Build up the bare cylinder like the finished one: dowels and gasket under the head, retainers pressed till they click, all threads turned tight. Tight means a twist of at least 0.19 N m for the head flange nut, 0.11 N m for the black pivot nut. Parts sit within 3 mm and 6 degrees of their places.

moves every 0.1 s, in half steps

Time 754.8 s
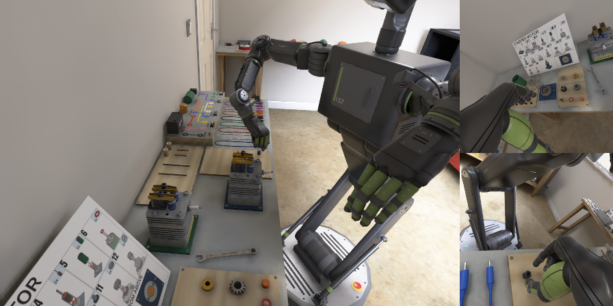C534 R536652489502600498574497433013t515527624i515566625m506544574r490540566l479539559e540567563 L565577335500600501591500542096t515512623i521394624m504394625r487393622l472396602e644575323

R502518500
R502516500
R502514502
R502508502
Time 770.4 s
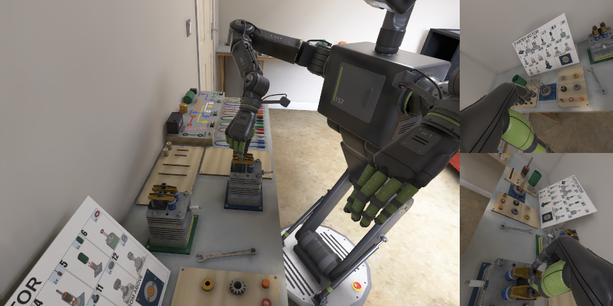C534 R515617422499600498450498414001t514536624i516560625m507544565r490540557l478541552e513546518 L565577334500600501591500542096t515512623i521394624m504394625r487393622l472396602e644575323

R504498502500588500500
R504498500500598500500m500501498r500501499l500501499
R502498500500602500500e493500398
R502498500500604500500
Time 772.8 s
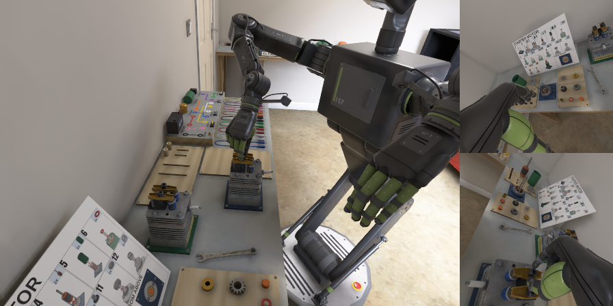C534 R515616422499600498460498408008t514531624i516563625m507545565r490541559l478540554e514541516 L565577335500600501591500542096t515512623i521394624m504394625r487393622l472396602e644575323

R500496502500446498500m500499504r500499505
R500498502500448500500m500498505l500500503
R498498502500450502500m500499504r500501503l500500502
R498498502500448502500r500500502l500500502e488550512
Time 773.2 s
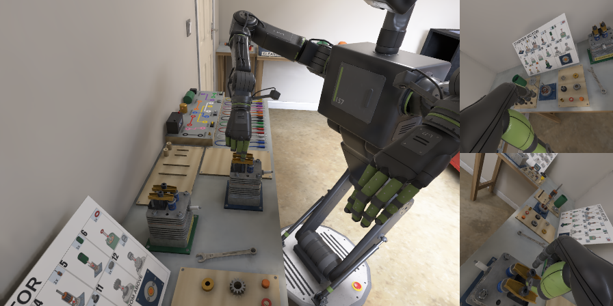C534 R514616422499600498498498400008t515530625i515563625m507543571r490540564l478540558e515539518 L565577334500600501591500542096t515512623i521394624m504394625r487393622l472396602e644575323

R502500502500448500500r500500502e482582515
R502502504500446500500m499501502e484586505
R500502504500434500500r500500501l501500501e486588488
R500502504500418500500e485582462
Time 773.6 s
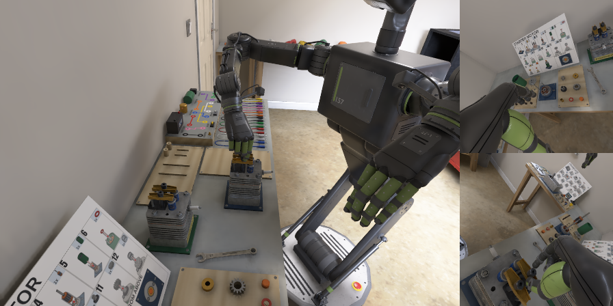C534 R514616422500600499542499409009t515530625i515563625m506543573r490540566l479540559e511557519 L565577335500600501591500542096t515512623i521394624m504394625r487393622l472396602e644575323

R502502502500406500500m500500501
R502500500500398502500
R502500500500402502500e491512408
R502500500500418500500
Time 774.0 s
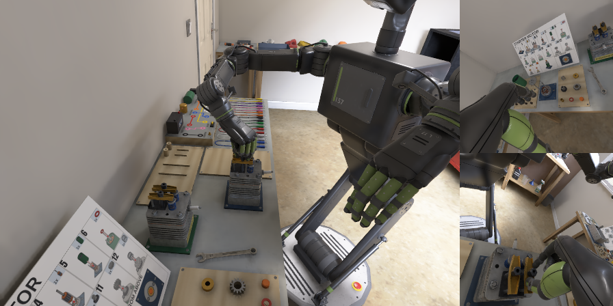C534 R514617422501600499591499459009t515530625i515563625m506543574r490540566l479540559e509565504 L565577334500600501591500542096t515512623i521394624m504394625r487393622l472396602e644575323

R500498502500444500500
R500498504500474502500
hold
hold
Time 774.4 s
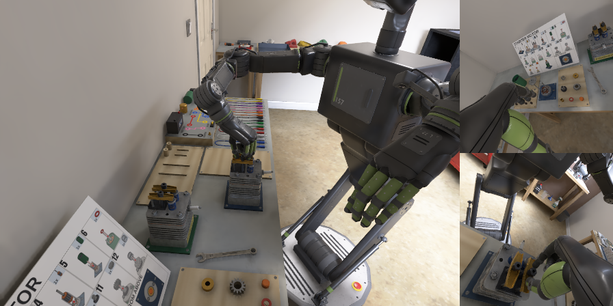C534 R514617422500600499597499477009t515530625i515563625m506543574r490540566l479540559e509566496 L565577334500600501591500542096t515512623i521394624m504394625r487393622l472396602e644575323

hold
R502498502502500500500t500506500i500495500
R502498502502498500500
Rt500506500i501495500
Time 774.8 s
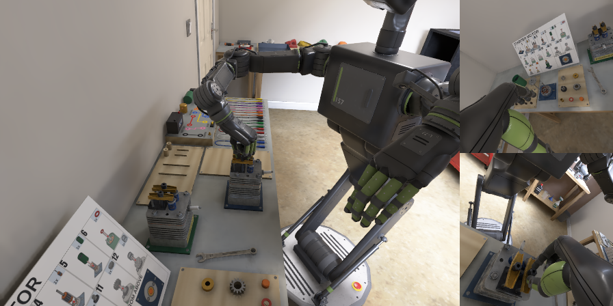C534 R514617422500600500597500478003t515534625i515560626m506543574r490540566l479540559e509565496 L565577334500600501591500542096t515512623i521394624m504394625r487393622l472396602e644575323

R500498504500504500500t500502499i500498499
R500498504500526500500t501507498i501493498m500500499r500500499l500500499
R502498504498554500500t501512496i502488496m500500497r500500497l500500497e500498554
R502498504498580500500t502515495i503485495
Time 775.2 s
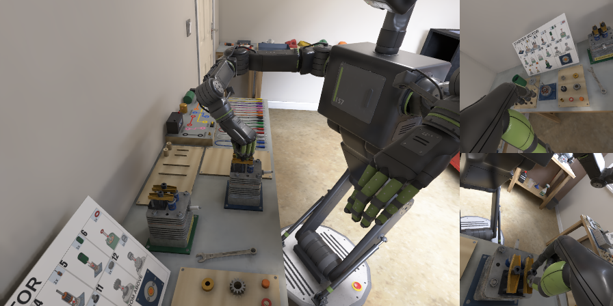C534 R514617422500600499587500451002t514534624i516559625m506543572r490540564l479540558e509565502 L565577334500600501591500542096t515512623i521394624m504394625r487393622l472396602e644575323

R500498506500596500500m500500497r500500497e505482586
R502498504498598500500t503515495i502486495m500500497r500500497l501501498
R502498504498592502500m500500497l501501498e512462560
R502498504498584500500m500500497r500500497l501501498e513450546
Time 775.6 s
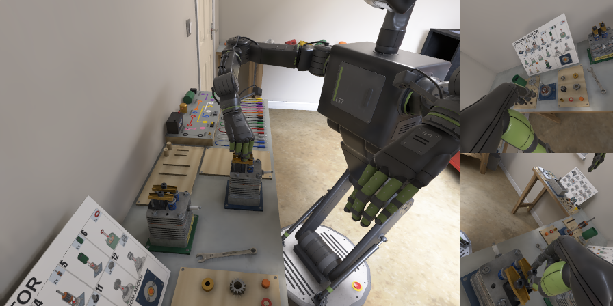C534 R514617422499600499535499406001t514535624i516559625m506544569r490540561l479540555e511560518 L565577334500600501591500542096t515512623i521394624m504394625r487393622l472396602e644575323

R502498504498570500500m500500497r500500497l500500498 Le494500500
R502498504500564500500
R502498504500560500500m500500497r500501497l500500498
R504498504500562500500
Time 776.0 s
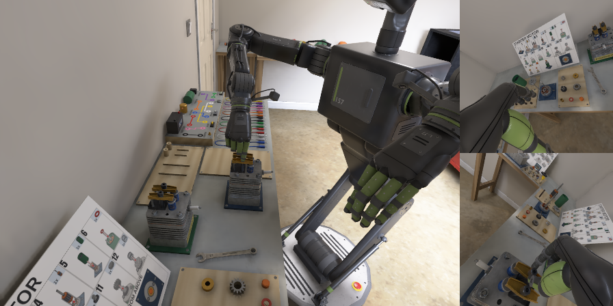C534 R514617422500600499488499401001t514536624i516559626m506544565r490541558l479541553e513550521 L565577334500600501591500542096t515512623i521394624m504394625r487393622l472396602e644575323

R504498504500562500500
R502498504500562502500t505514496m500501498r499501499l500501499
R502498502500574502500e491502464
R504498502500588502500
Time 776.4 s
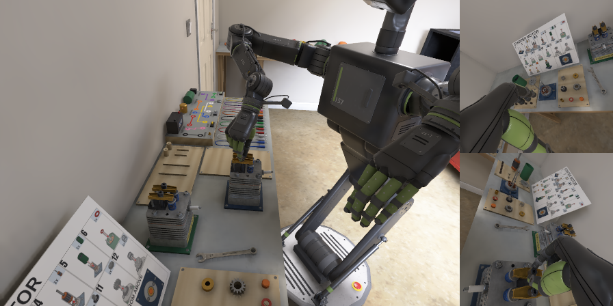C534 R515617422499600498440498420001t515536624i516560626m506545563r490542556l478542551e512549518 L565577335500600501591500542096t515512623i521394624m504394625r487393622l472396602e644575323

R504498500500598502500r500502499
R504498500500604502500e489502398
R504498500500606502500
R504498500502606502500e502506388
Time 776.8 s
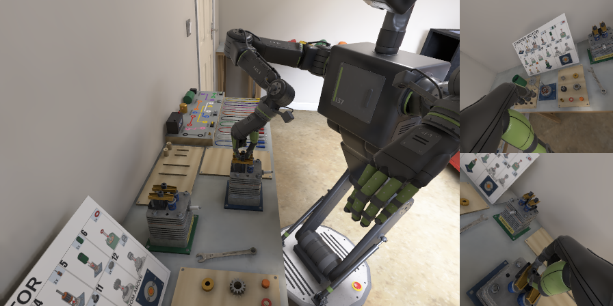C534 R515617422498600498401498486001t515536624i516560626m506545563r490543556l478542551e510550498 L565577334500600501591500542096t515512623i521394624m504394625r487393622l472396602e644575323

R504498500502598500500e511496400
R502496500502584500500e519472415
R502496500502558502500e520468437
R502496500500528502500
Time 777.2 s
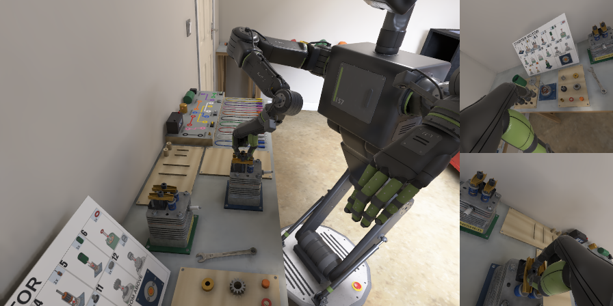C534 R515617422498600500407498538001t515536624i516560626m506545563r490543556l478542551e513546481 L565577334500600501591500542096t515512623i521394624m504394625r487393622l472396602e644575323

hold
hold
hold
R502496500502494500500t502507498i501492498
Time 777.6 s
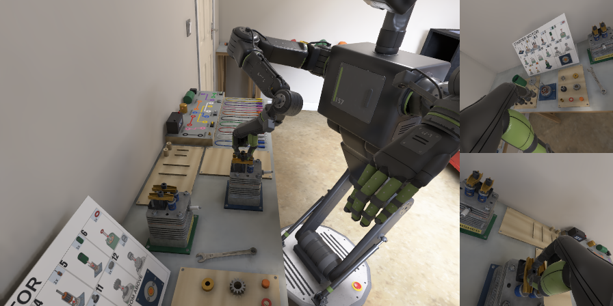C534 R515617422498600500408498538001t515536624i516560626m506545563r490543556l478542551e513546481 L565577335500600501591500542096t515512623i521394624m504394625r487393622l472396602e644575323

R502496502500484500500t499500500i500499500
R502496502500464500500t500498500i500502500e497486526
R500498502500442500500t500495500i500503499
R500498504500420500500i500503499
